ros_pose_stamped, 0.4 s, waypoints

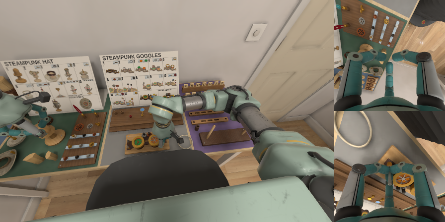R 350 -30 842, 0 0 -100, -16 99 0, 1, tips 0 -8 131, 8 4 132, -6 4 132. L 346 373 1035, 0 1 -100, -65 -76 -1, 16, tips 0 15 133, 14 -8 133, -14 -8 133. Base. Head -8 52. Camera 99 -8 1387, 61 -9 -79, -14 -99 0
right_pose: {position: {x: 0.3499, y: -0.0300, z: 0.8419}, orientation: {x: 0.080, y: -0.997, z: 0.002, w: 0.001}}
right_gripper: {position: 0.0005}
right_thumb: {thumb_x: 0.0000, thumb_y: -0.0083, thumb_z: 0.1312}
right_index: {index_x: 0.0080, index_y: 0.0044, index_z: 0.1316}
right_middle: {middle_x: -0.0065, middle_y: 0.0035, middle_z: 0.1320}
left_pose: {position: {x: 0.3458, y: 0.3730, z: 1.0347}, orientation: {x: -0.939, y: 0.344, z: 0.000, w: 0.003}}
left_gripper: {position: 0.0156}
left_thumb: {thumb_x: 0.0000, thumb_y: 0.0154, thumb_z: 0.1325}
left_index: {index_x: 0.0139, index_y: -0.0079, index_z: 0.1328}
left_middle: {middle_x: -0.0138, middle_y: -0.0079, middle_z: 0.1330}
base: {forward: 0.0000, left: 0.0000, turn_left: 0.000}
head: {pan: -0.140, tilt: 0.907}

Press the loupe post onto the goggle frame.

right_pose: {position: {x: 0.3498, y: -0.0300, z: 0.8397}, orientation: {x: 0.080, y: -0.997, z: 0.002, w: 0.001}}
right_gripper: {position: 0.0000}
right_thumb: {thumb_x: 0.0000, thumb_y: -0.0093, thumb_z: 0.1313}
right_index: {index_x: 0.0090, index_y: 0.0044, index_z: 0.1316}
right_middle: {middle_x: -0.0075, middle_y: 0.0035, middle_z: 0.1320}
left_pose: {position: {x: 0.3459, y: 0.3731, z: 1.0345}, orientation: {x: -0.939, y: 0.344, z: 0.000, w: 0.003}}
left_gripper: {position: 0.0153}
left_thumb: {thumb_x: 0.0000, thumb_y: 0.0148, thumb_z: 0.1327}
left_index: {index_x: 0.0139, index_y: -0.0075, index_z: 0.1329}
left_middle: {middle_x: -0.0136, middle_y: -0.0077, middle_z: 0.1331}
